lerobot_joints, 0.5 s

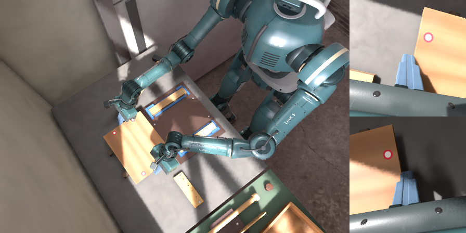R joints 43 6 -16 64 10 -76 10, 669 -201 67, 50 0 -87, 3 -100 1, 0. L joints 65 11 -72 58 39 -67 -129, 662 77 65, 50 2 -87, 3 -100 -1, 0. Torso joints 444. Base. Camera 695 342 1185, -19 -34 -92, -81 59 -5
{"right_j1.pos": 43.4, "right_j2.pos": 6.1, "right_j3.pos": -15.8, "right_j4.pos": 64.2, "right_j5.pos": 9.9, "right_j6.pos": -75.9, "right_j7.pos": 10.1, "right_grip.pos": 0, "left_j1.pos": 64.5, "left_j2.pos": 10.7, "left_j3.pos": -72.3, "left_j4.pos": 58.0, "left_j5.pos": 38.9, "left_j6.pos": -67.0, "left_j7.pos": -128.6, "left_grip.pos": 0, "t1.pos": 443.7, "forward.pos": 0.0, "left.pos": 0.0, "turn_left.pos": 0.0}

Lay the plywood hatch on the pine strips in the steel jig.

{"right_j1.pos": 22.6, "right_j2.pos": 10.5, "right_j3.pos": -15.1, "right_j4.pos": 98.1, "right_j5.pos": 8.5, "right_j6.pos": -88.1, "right_j7.pos": 15.6, "right_grip.pos": 0, "left_j1.pos": 56.9, "left_j2.pos": 23.2, "left_j3.pos": -74.9, "left_j4.pos": 91.5, "left_j5.pos": 32.6, "left_j6.pos": -78.8, "left_j7.pos": -112.9, "left_grip.pos": 0, "t1.pos": 443.9, "forward.pos": 0.0, "left.pos": 0.0, "turn_left.pos": 0.0}
